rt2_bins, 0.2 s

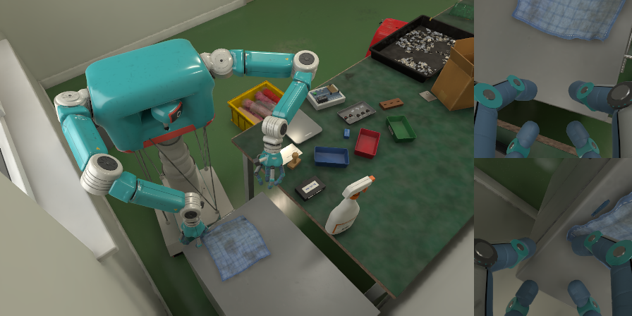R 486 -57 672, 6 -13 -99, 99 9 5, 42, tips 0 -28 123, 30 0 124, 0 28 123, -28 0 123. L 466 269 814, 40 -30 -86, -38 -91 14, 39, tips 0 26 123, 27 0 123, 0 -27 123, -26 0 123. Camera 1002 -49 1756, -58 22 -79, 41 91 -5

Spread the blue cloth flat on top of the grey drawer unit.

0 128 127 134 128 128 128 169 128 128 128 127 128 127 128 128 128 128 128 128 128 128 128 128 128 128 175 128 128 128 128 128 128 128 128 128 128 128 128
